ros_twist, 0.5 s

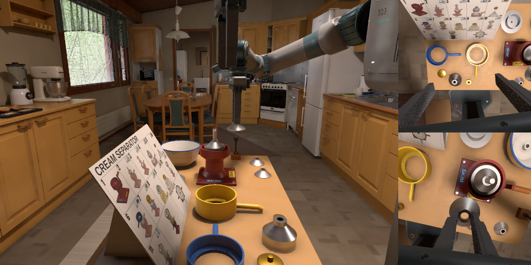R 474 -305 255, 0 0 -100, -5 -100 0, 27. L 565 -9 463, 0 0 -100, 0 -100 0, 128. Base. Camera 674 667 449, -6 -97 -24, -100 6 -1

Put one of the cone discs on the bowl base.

right_twist: {linear: {x: 0.117, y: -0.085, z: -0.025}, angular: {x: 0.00, y: 0.00, z: 0.07}}
right_gripper: {position: 0.000}
left_twist: {linear: {x: 0.000, y: 0.000, z: 0.000}, angular: {x: 0.00, y: 0.00, z: 0.00}}
left_gripper: {position: 0.128}
cmd_vel: {linear: {x: 0.000, y: 0.000}, angular: {z: 0.000}}
